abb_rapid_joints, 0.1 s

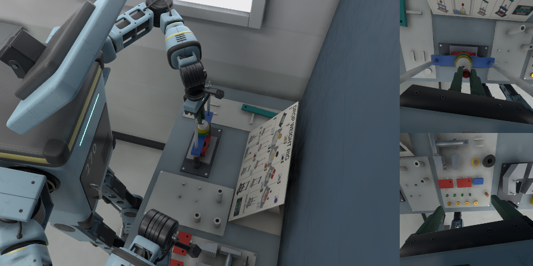R joints 83 62 -76 132 86 -95 68, 320 -260 253, 0 0 -100, 0 -100 0, 110. L joints 100 60 -104 127 79 -75 48, 369 249 219, 14 -5 -99, -34 -94 0, 17. Torso joints 519. Base. Camera 432 -503 1182, -5 58 -81, 100 9 1
T_ROB_R: MoveAbsJ [82.7,62.3,-76.2,131.6,85.9,-95.2,68.4], vmax, fine, tool0;
T_ROB_R: g_MoveTo 110.0;
T_ROB_L: MoveAbsJ [100.4,60.3,-103.6,126.8,78.7,-74.5,47.9], vmax, fine, tool0;
T_ROB_L: g_MoveTo 17.0;
Set_torso [518.5];
Set_base [0.0,0.0,0.0];

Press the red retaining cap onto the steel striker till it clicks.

T_ROB_R: MoveAbsJ [82.8,62.4,-76.1,131.7,85.9,-95.2,68.4], vmax, fine, tool0;
T_ROB_L: MoveAbsJ [99.7,60.1,-103.8,124.8,77.9,-73.6,46.5], vmax, fine, tool0;
T_ROB_L: g_MoveTo 0.3;
